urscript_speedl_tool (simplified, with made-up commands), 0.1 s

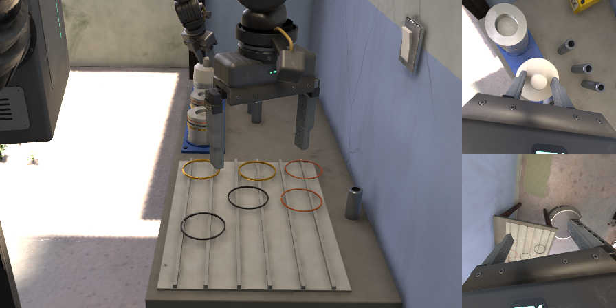R 43 291 559, 0 100 0, -90 0 -44, 110. L -70 544 1670, 27 91 31, 75 0 -66, 50. Base. Camera 700, 1 47 88, 100 -2 0

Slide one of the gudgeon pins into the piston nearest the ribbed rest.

right: speedl(in_tool([0.000, 0.000, 0.000, 0.00, 0.00, 0.00]), a=5)
right: rq_move(0)
left: speedl(in_tool([0.011, -0.004, -0.026, 0.00, 0.00, 0.00]), a=5)
left: rq_move(139)
set_base([0.000, 0.000, 0.00])
